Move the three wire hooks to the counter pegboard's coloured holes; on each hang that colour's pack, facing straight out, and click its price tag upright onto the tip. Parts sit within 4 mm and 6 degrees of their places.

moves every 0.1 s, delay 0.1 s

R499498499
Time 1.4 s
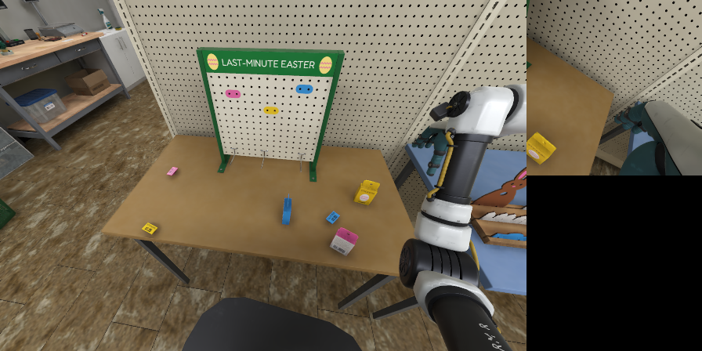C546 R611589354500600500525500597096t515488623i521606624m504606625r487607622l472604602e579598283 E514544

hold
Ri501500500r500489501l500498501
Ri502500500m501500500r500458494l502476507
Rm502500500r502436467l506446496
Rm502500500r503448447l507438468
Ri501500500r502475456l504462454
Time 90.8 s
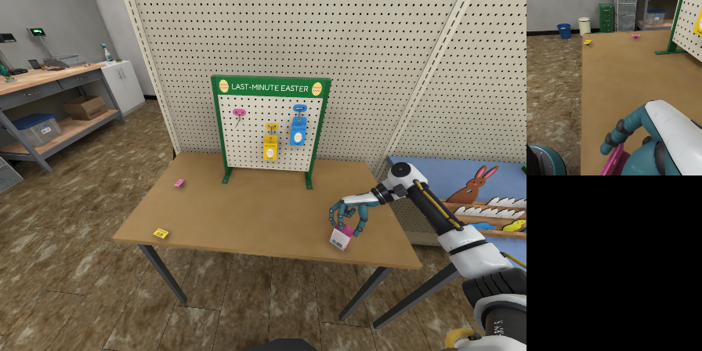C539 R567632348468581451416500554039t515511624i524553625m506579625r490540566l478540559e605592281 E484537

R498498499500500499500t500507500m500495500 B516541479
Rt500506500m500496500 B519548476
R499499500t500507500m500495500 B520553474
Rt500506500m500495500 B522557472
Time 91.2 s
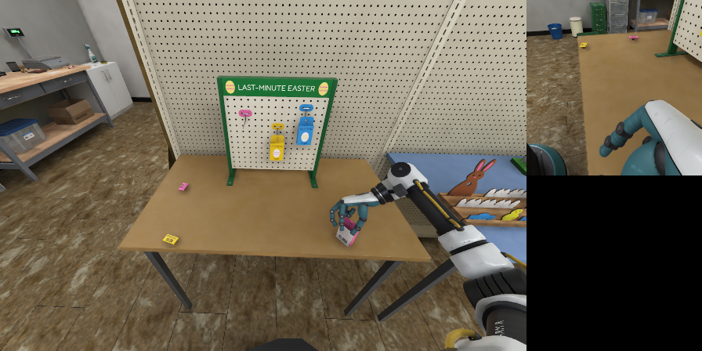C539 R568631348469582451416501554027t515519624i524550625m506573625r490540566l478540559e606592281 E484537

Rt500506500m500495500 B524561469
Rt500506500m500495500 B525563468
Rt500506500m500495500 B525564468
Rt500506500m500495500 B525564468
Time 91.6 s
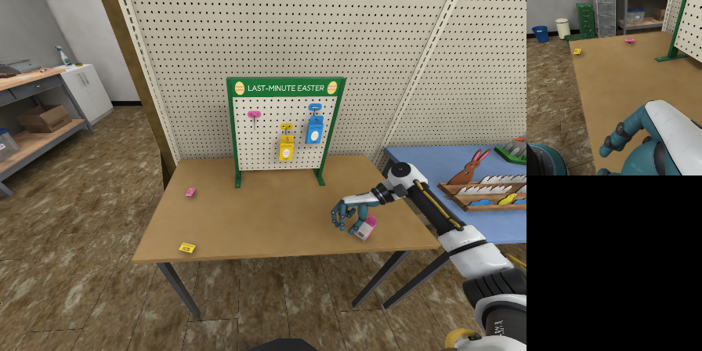C539 R569631349469582451416501554017t515526624i524550625m506566625r490540566l478540559e607592281 E484537

Rt500506500m500495500 B525564468
Rt500505500m500495500 B525562469
Rt500505500m500495500 B523559470
Rt500505500m500495500 B522555472
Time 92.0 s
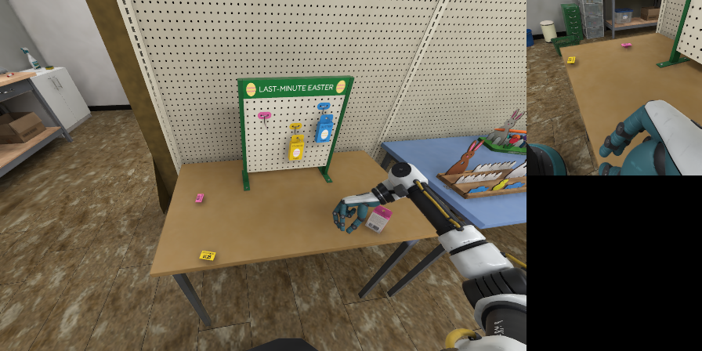C539 R569632349469582451416501554007t515533624i524550625m506560625r490540566l478540559e607592281 E484537

Rt500505500m500495500 B519548476
Rt500505500m500495500 B516542479
Rt500505500m500495500 B513535482
Rt500505500m500495500 B510528486
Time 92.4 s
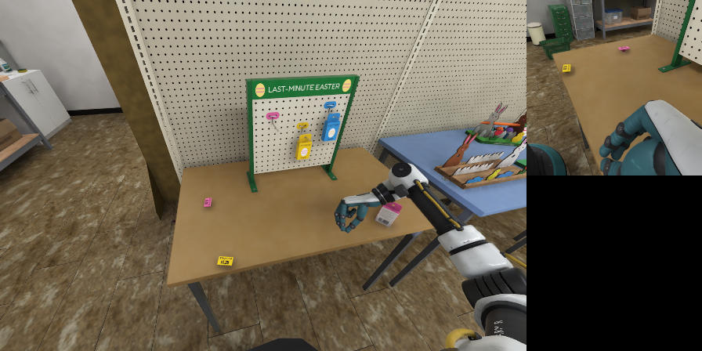C539 R570632349469582451416501554000t515539625i524550625m506554625r490540566l478540559e608592281 E484537

Rt500501500m500499500 B508520490
Rt500506498i499497499m500497499 B504511494
Rt501510496i498495498m499496497r500500497l501500498
Rt501512496i498494498m499495498
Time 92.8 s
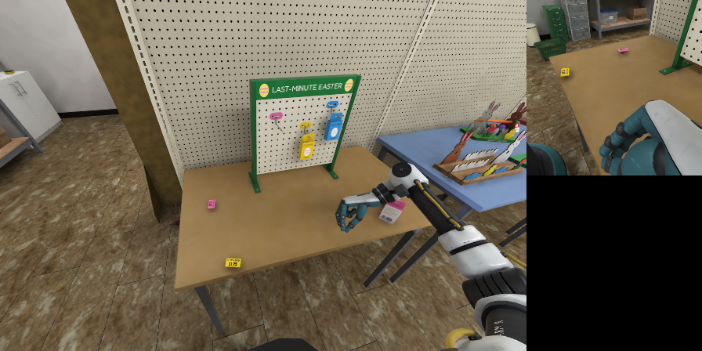C539 R570632348469582451416501554000t515542624i524550625m506551625r490540565l478540559e608592281 E484537

Rt500504499i499498499m500499499r500500497l501501497
Rt501503499r500500497l500500498
Rl500500498
Rm500499500r500501498l500500498
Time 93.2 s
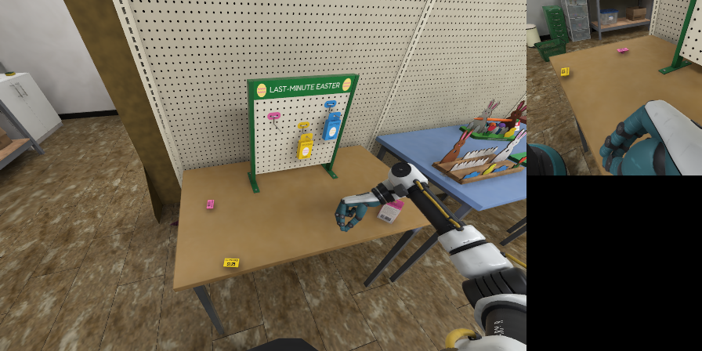C539 R568632348469582451416501554000t515542624i523550625m506551625r490540561l479540556e607592281 E484537

hold
hold
E499499
Rl500500501 E484498
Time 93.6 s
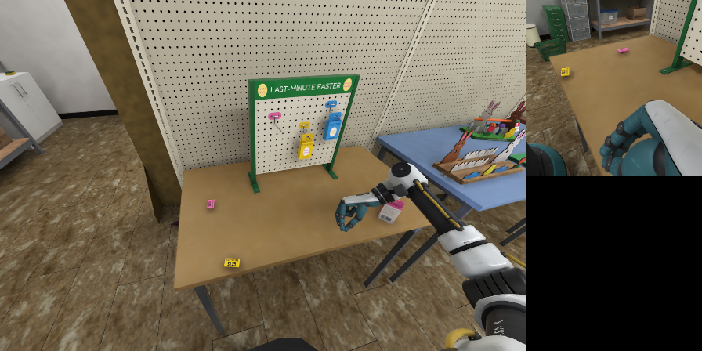C539 R569632349469582451416501554000t515542624i523550625m506551625r490541560l479540554e607592281 E484537

E459495
E436492
E429491
E446493
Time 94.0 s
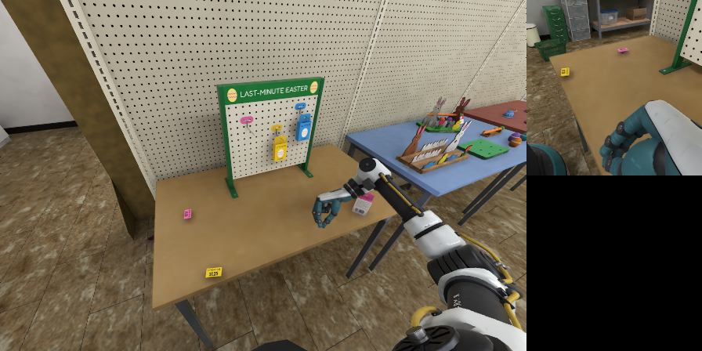C537 R542632360480582446406501535000t515542624i523550625m506551625r490541560l478540555e594593302 E472535

hold
hold
hold
hold
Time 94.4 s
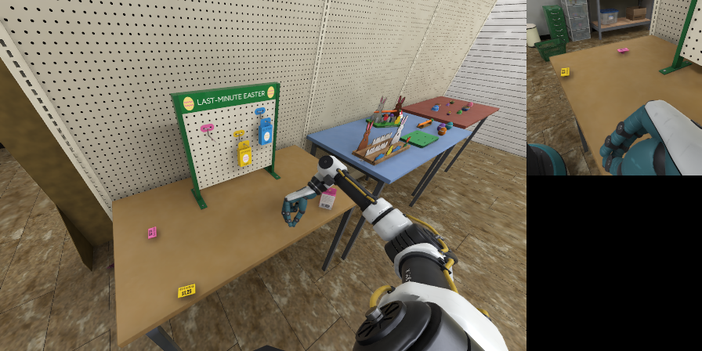C536 R529632364486582444403501525000t515542624i523550625m506551625r490541560l478540555e586593312 E465534

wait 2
R494493504500505500500
R487488509500510500500
R481483515500516500500
R476479519500520500500
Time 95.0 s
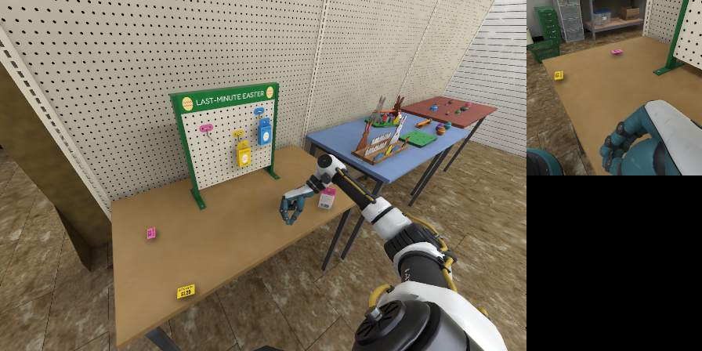C536 R525630367481581445406501534000t515542624i523550625m506551625r490541560l478540555e586592312 E465534

R471475523501524500500
R468472526501528500500
R466471526500531500500
R466473524500531500500
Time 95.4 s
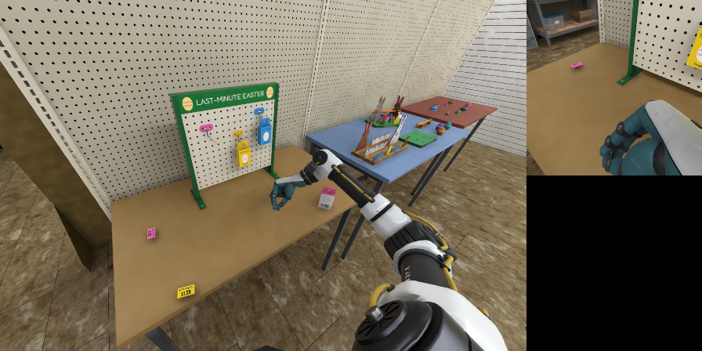C536 R513620378463582456424501565000t515542624i523550625m506551625r490541560l478540555e585592313 E465534

R467474522501530500500
R468474520501531500500
R469475518501531500500
R469476517501531500500
